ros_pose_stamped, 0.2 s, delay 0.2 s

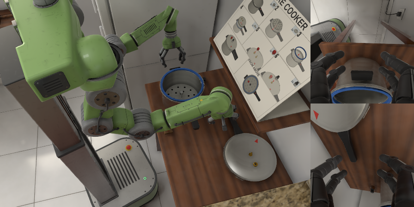R 528 -271 913, 34 14 -93, -86 44 -25, 77, tips 19 -49 147, 18 44 147, -18 41 147, -18 -43 147. L 513 142 911, -7 -25 -97, 96 -27 0, 75, tips 18 46 147, 18 -45 147, -18 -45 147, -18 46 147. Base. Camera 12 -686 1911, 24 52 -82, 88 -48 -5
right_pose: {position: {x: 0.5280, y: -0.2710, z: 0.9134}, orientation: {x: -0.530, y: 0.827, z: -0.034, w: 0.182}}
right_gripper: {position: 0.0769}
right_thumb: {thumb_x: 0.0186, thumb_y: -0.0491, thumb_z: 0.1470}
right_index: {index_x: 0.0184, index_y: 0.0438, index_z: 0.1471}
right_middle: {middle_x: -0.0184, middle_y: 0.0410, middle_z: 0.1468}
right_ring: {ring_x: -0.0184, ring_y: -0.0430, ring_z: 0.1471}
left_pose: {position: {x: 0.5126, y: 0.1419, z: 0.9114}, orientation: {x: 0.790, y: 0.599, z: -0.105, w: 0.077}}
left_gripper: {position: 0.0753}
left_thumb: {thumb_x: 0.0184, thumb_y: 0.0458, thumb_z: 0.1470}
left_index: {index_x: 0.0184, index_y: -0.0455, index_z: 0.1468}
left_middle: {middle_x: -0.0184, middle_y: -0.0455, middle_z: 0.1468}
left_ring: {ring_x: -0.0184, ring_y: 0.0460, ring_z: 0.1465}
base: {forward: 0.0000, left: 0.0000, turn_left: 0.000}

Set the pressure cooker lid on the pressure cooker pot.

right_pose: {position: {x: 0.5229, y: -0.2985, z: 0.8640}, orientation: {x: -0.591, y: 0.781, z: -0.045, w: 0.197}}
right_gripper: {position: 0.0553}
right_thumb: {thumb_x: 0.0186, thumb_y: -0.0361, thumb_z: 0.1470}
right_index: {index_x: 0.0184, index_y: 0.0336, index_z: 0.1471}
right_middle: {middle_x: -0.0184, middle_y: 0.0338, middle_z: 0.1468}
right_ring: {ring_x: -0.0184, ring_y: -0.0338, ring_z: 0.1471}
left_pose: {position: {x: 0.5133, y: 0.1413, z: 0.9107}, orientation: {x: 0.790, y: 0.599, z: -0.105, w: 0.077}}
left_gripper: {position: 0.0754}
left_thumb: {thumb_x: 0.0184, thumb_y: 0.0457, thumb_z: 0.1470}
left_index: {index_x: 0.0184, index_y: -0.0465, index_z: 0.1465}
left_middle: {middle_x: -0.0184, middle_y: -0.0465, middle_z: 0.1465}
left_ring: {ring_x: -0.0184, ring_y: 0.0462, ring_z: 0.1465}
base: {forward: 0.0001, left: 0.0000, turn_left: 0.000}
